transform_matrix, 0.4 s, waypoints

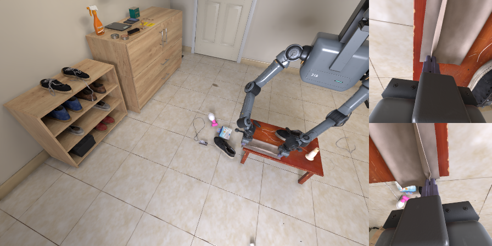R 361 -305 262, -17 -2 -99, 98 11 -17, 2. L 329 -19 263, -17 -1 -98, -98 -11 17, 2. Base. Camera 1384 -328 1405, -61 -32 -72, -49 87 3
right matrix: -0.115 0.978 -0.172 0.361 0.993 0.114 -0.016 -0.305 0.004 -0.172 -0.985 0.262; gripper: 0.002
left matrix: 0.107 -0.979 -0.172 0.329 -0.994 -0.106 -0.014 -0.019 -0.004 0.173 -0.985 0.263; gripper: 0.002
base: 0.000 0.000 0.000

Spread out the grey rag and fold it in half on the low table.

right matrix: -0.115 0.978 -0.172 0.364 0.993 0.114 -0.016 -0.305 0.004 -0.173 -0.985 0.264; gripper: 0.000
left matrix: 0.107 -0.979 -0.173 0.332 -0.994 -0.106 -0.014 -0.018 -0.004 0.173 -0.985 0.263; gripper: 0.000
